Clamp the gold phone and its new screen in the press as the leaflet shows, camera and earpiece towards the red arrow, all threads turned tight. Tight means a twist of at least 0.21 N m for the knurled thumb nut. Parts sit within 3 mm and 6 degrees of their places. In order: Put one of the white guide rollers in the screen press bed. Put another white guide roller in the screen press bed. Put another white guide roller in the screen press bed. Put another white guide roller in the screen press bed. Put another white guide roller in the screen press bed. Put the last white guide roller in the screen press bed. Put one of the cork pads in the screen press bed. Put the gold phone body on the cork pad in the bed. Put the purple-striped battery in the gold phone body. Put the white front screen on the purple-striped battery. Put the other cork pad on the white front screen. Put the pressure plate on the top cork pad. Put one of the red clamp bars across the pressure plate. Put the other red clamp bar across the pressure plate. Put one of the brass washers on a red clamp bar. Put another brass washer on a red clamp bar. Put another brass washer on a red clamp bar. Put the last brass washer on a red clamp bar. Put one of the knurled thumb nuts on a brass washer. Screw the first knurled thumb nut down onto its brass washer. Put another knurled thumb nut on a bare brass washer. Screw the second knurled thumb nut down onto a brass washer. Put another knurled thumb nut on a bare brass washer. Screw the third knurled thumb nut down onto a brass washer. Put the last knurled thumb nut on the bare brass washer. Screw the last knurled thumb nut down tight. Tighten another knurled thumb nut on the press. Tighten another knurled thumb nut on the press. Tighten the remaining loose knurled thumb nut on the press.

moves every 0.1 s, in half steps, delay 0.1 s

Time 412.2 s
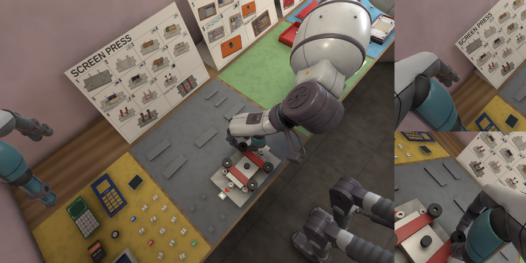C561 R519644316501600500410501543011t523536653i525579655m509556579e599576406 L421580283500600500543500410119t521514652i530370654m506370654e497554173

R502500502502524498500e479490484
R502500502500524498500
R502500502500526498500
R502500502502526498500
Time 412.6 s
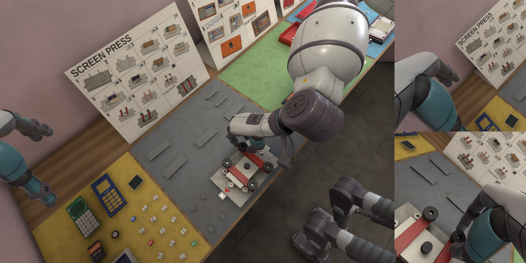C561 R519644316502600499420502560011t523536653i525579655m509556579e594575402 L421580283500600500543500410119t521514652i530370654m506370654e497554173

R500500502502524500500
R500500502502524500500
R502500502500524498500t506528491e480496481
R502500502500524498500
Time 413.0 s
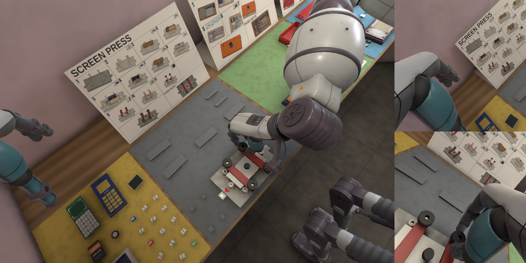C561 R520644316501600499431502573011t523536653i525578655m509556579e590576399 L421580283500600500543500410119t521514652i530370654m506370654e498554172

R502500502502526498500e480480479
R502500500502526498500e480464476
R500500500502524500500e482448471
R502500502500518500500e488460477
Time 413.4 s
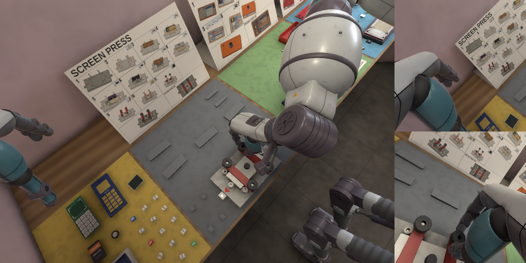C561 R520644316501600499445501584012t523535653i525578655m509556579e586569394 L421580283500600500543500410119t521514652i530370654m506370654e497554173

hold
R500500502500502498500
hold
Rt505526491i503476491
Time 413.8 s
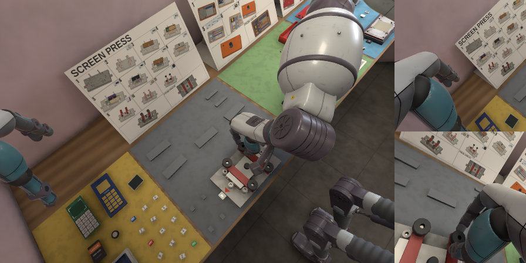C561 R520644316502600499448502585012t523535653i525578655m509556579e585567392 L421580283500600500543500410119t521514652i530370654m506370654e497554173

Rt503512497i501489497
Rt500499500i500500501
Ri500501500
hold
Rt501500500i500501499
Rt500499500i500502500
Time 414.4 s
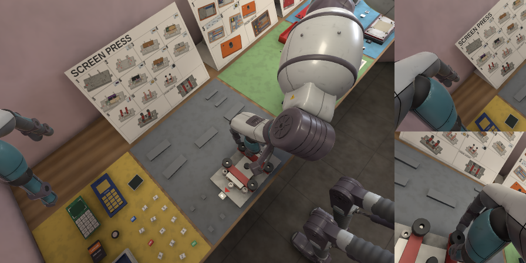C561 R520644316502600499448502585015t523533653i525580655m509556579e586567393 L421580283500600500543500410119t521514652i530370654m506370654e497554173

Rt500495500i499506500m500499502
Rt499493500i498507500m500499507
Rt498496500m500498509
Rt499500500m500499509
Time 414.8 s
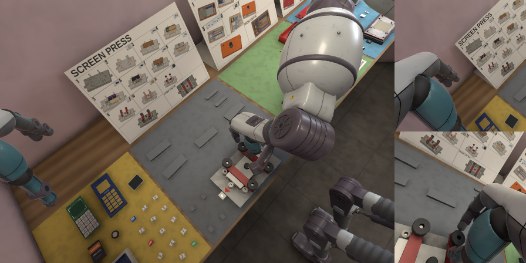C561 R520644316502600499448502585023t523527653i523586655m509554583e585567393 L421580283500600500543500410119t521514652i530370654m506370654e497554173

Rm500500507
Rm500501504
R500500500500492500500m500501502
R500500500500482500500m500501501
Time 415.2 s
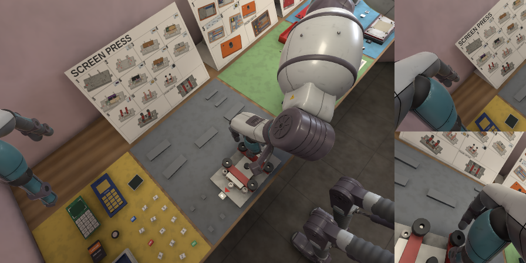C561 R520644316502600499448502585023t522528653i523588655m509554592e585567393 L421580283500600500543500410119t521514652i530370654m506370654e497554172

R500498500500466500500t499500500m500500501
R502498500498448502500e541494535
R502500500498432502500
R502498500498424502500e567500555
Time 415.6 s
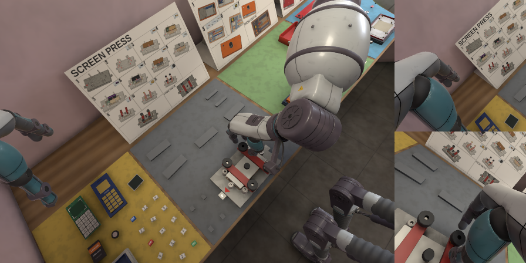C561 R520644316502600500425501566023t521528653i523588655m509554593e590566397 L421580283500600500543500410119t521514652i530370654m506370654e497554172

R500498500498420502500
R500498498496418502500e575512556
R500500500496418500500
R502498500496420500500e566514545
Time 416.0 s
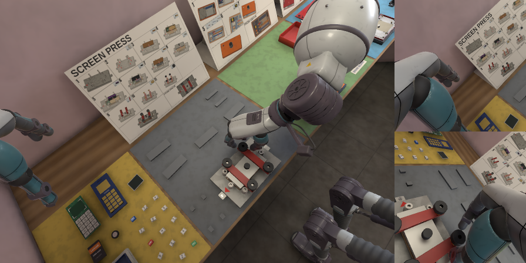C561 R520644316501600501401501515023t521528653i523588655m509554593e604567407 L421580283500600500543500410119t521514652i530370654m506370654e497554172

R500498500496426502500
R498498500496434502500
R500500500496450500500e525506514 Le500502500
R500500500496468500500
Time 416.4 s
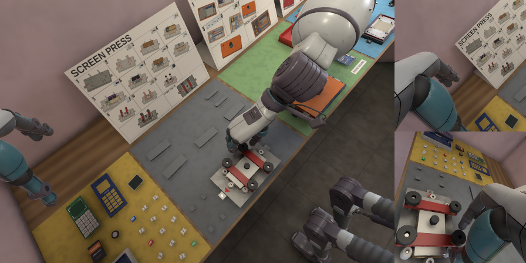C561 R520643316500600502408501461023t521528653i523588655m509554593e614569414 L421580283500600500543500410119t521514652i530370654m506370654e497554172

R500500500496482500500
hold
hold
hold
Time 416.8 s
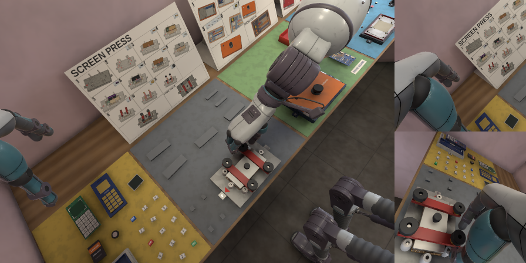C561 R520643316500600500411500454023t521528653i523588655m509554593e616569415 L421580283500600500543500410119t521514652i530370654m506370654e497554172

R498500498500500498500
R498502498t500502500i500498500
Rt500506500i500494500
Rt500509500i500491500
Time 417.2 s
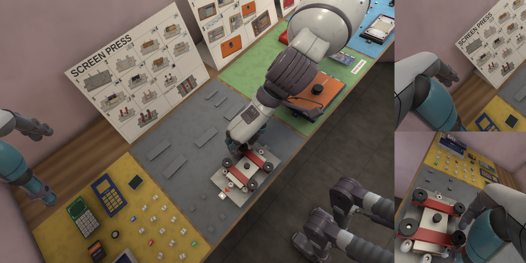C561 R519643316501600500411501454021t521529653i523587655m509554593e615569415 L421580283500600500543500410119t521514652i530370654m506370654e497554172

Rt500510500i501490500
Rt500509500i501494500
Rt501508498i502490497m500500499
Rt502518494i503479493m500500496
Rt503527489i505471488
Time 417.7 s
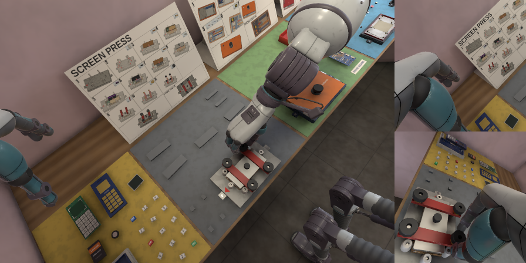C561 R519643316501600500411501454011t521536654i523581656m509554592e615570415 L421580283500600500543500410119t521514652i530370654m506370654e497554172

Ri505472489m500500496
Rt503529490i505470489m500500496
Rm500500496
Rm500500496
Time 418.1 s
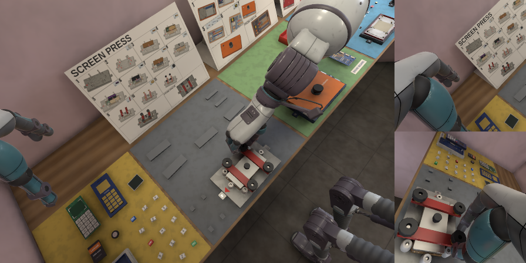C561 R519644316501600500411501454010t521537653i523579655m509554586e615570415 L421580283500600500543500410119t521514652i530370654m506370654e497554172

hold
R502500500500502500500t504529490m500500496
R500500500502516500500
R500500500502530500500m500500497e492488495
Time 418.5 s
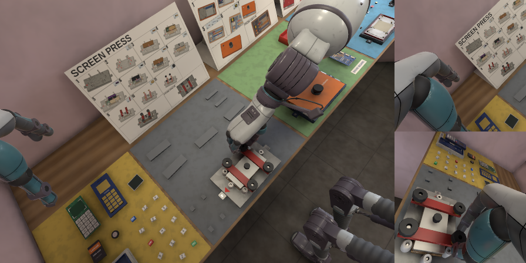C561 R519644316501600500410501456010t521537653i523579655m509554582e615570415 L421580283500600500543500410119t521514652i530370654m506370654e497554172

R500500500500532500500m500501498
R500498500500528500500
R500498502502526500500
R500500502502524500500
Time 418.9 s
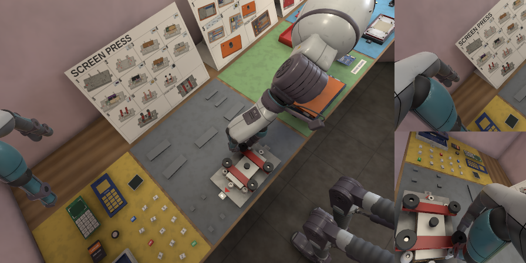C561 R519644315501600500403501476011t518537653i523579655m509555579e613569414 L421580283500600500543500410119t521514652i530370654m506370654e497555173

R500500502502524498500t508529490m500501499
R500500502500524498500e487488489
R500500502500526500500
R502500502502526500500
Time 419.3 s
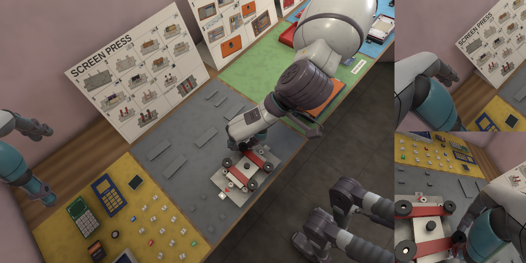C561 R519644315501600499400501493011t519536653i523579655m509556578e611568412 L421580283500600500543500410119t521514652i530370654m506370654e497555173

R502500502502524500500
R500500502502522500500
R502500502502518500500
R502500502502514498500
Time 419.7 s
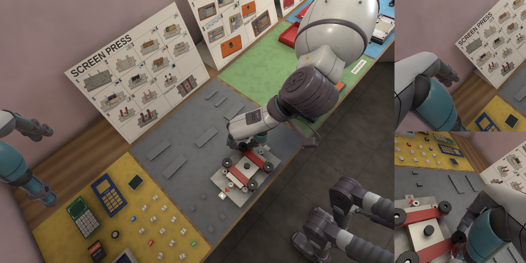C561 R519644315501600500400501509011t518536653i523579655m509556578e608568410 L421580283500600500543500410119t521514652i530370654m506370654e497554173

R502500504500510498500t510529490i505471489
R502500504500510500500
R502500504502510500500
R500500502500498500500t512529490
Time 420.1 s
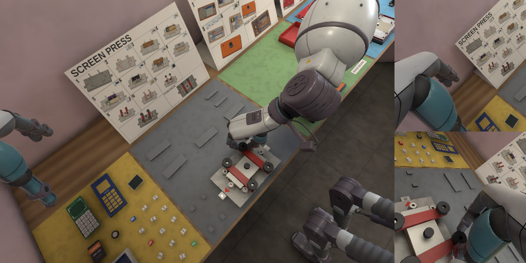C561 R519644315500600499401500515011t516537652i523579655m509556578e606568409 L421580283500600500543500410119t521514652i530370654m506370654e497554173

hold
hold
hold
Rt513530490i505472490
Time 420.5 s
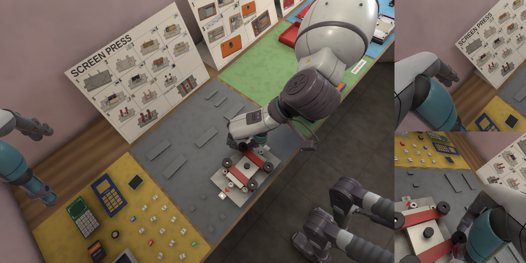C561 R519644315500600499401500513011t517536653i523579655m509556578e606568409 L421580283500600500543500410119t521514652i530370654m506370654e497554173

Rt509521494i503480494
Rt502506499i500494499
Rt499500500i499500500
Rt500499500i499500500
Ri500501500
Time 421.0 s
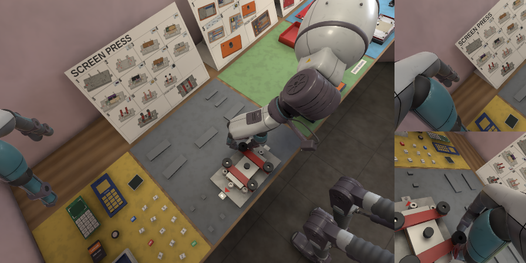C561 R519644315500600499401500513013t517535653i524580655m509556578e606568409 L421580283500600500543500410119t521514652i530370654m506370654e497554173

Rt501499499i500501499
Rt501497500i500503499
Rt502495500i499504499m500499505
Rt503497501i499504500m500499507
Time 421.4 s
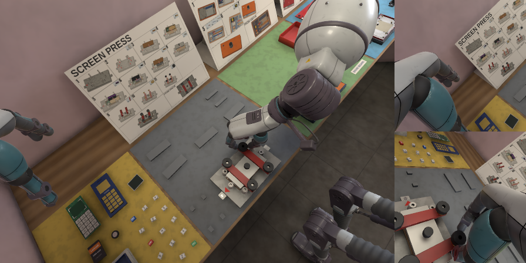C561 R519644316500600499401501514016t517533652i523582655m509556578e606568409 L421580283500600500543500410119t521514652i530370654m506370654e497554173

Ri499502500m500500507
R500496500t503501500m500500507
R500480500m500499506
R502462502t501498500i500502500m500499505
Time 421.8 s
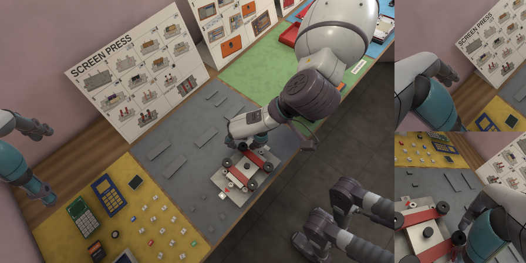C561 R519643315500600499401501514021t520530653i522586654m509555587e606568409 L421580283500600500543500410119t521514652i530370654m506370654e497554173

R513450507t500494500i499505500m500500503e522462504
R528448518m500500502
R547438532
R564432543
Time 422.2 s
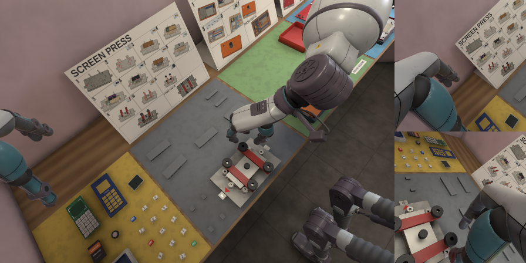C561 R522634317500600500401500514026t521526653i522590655m509555592e611561411 L421580283500600500543500410119t521514652i530370654m506370654e497554173

R570432547e593460529
R566438543502500498500
R549450534
R532466524
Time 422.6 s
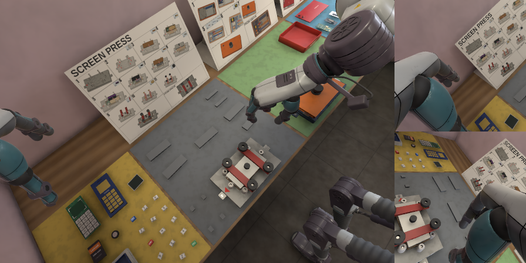C561 R536620326500600500401500514027t521525653i522591655m509554593e629554417 L421580283500600500543500410119t521514652i530370654m506370654e497554173

R515486513
R504496504
hold
hold
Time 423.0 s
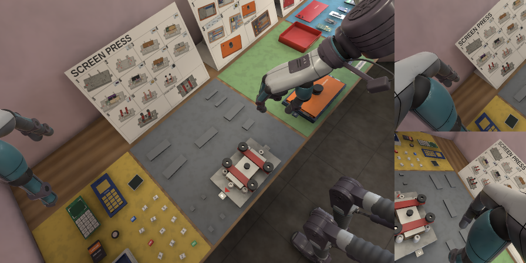C561 R540616329501600500401500514028t521525653i522591655m509554593e636553419 L421580283500600500543500410119t521514652i530370654m506370654e497554173

hold
hold
hold
hold
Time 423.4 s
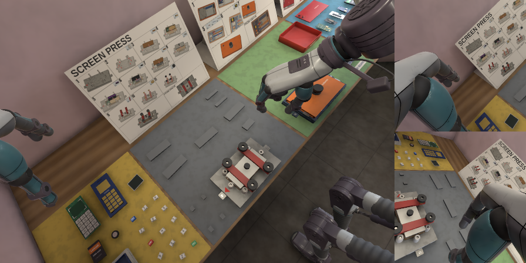C561 R540616329501600500401501514028t521525653i522591655m509554593e636553418 L421580283500600500543500410119t521514652i530370654m506370654e497554173

hold
hold
hold
hold
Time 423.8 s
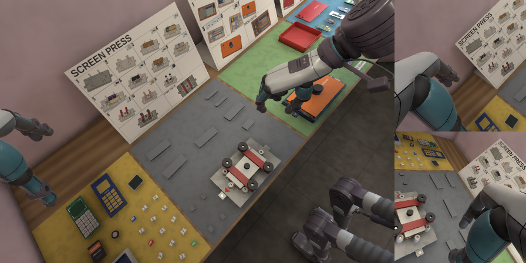C561 R540616329501600500401501514028t521525653i522591655m509554593e636553418 L421580283500600500543500410119t521514652i530370654m506370654e497554173

done
